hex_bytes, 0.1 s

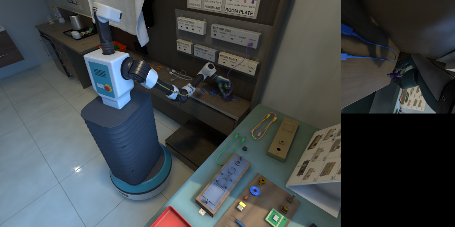R 337 832 1062, 11 64 -76, 97 11 23, 5, tips 15 36 124, 24 54 125, 7 57 125, -10 40 58, -21 40 53. Base. Camera 1643, -5 68 73, 100 7 0

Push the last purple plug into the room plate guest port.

800800800800800800FFF800800800800800800800800800800800800800800800800800800
